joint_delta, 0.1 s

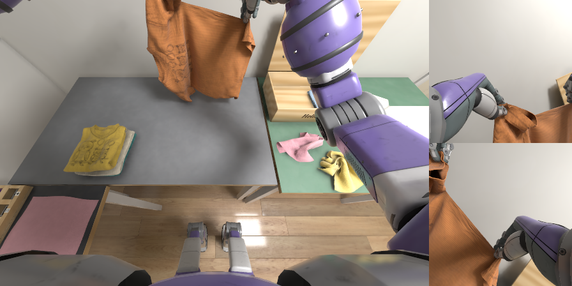R joints 76 19 -32 95 19 -75 27, 666 -95 371, 44 6 -90, 89 14 44, 0, tips 16 40 125, 22 52 126, 5 50 125, -13 47 121. L joints 107 47 -66 84 75 -45 33, 670 150 462, 34 -45 -83, -89 13 -44, 0, tips 15 -38 125, 21 -51 126, 6 -49 126, -12 -47 122. Torso joints 480. Base. Head 0 62. Camera 126 0 571, 47 0 -88, 0 -100 0

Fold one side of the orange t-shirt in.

R535487504464493522493500t504536481i496478489m500491495r500500500 L518471517444515510458501t504465482i498522489m499511494r500500499 B500500500
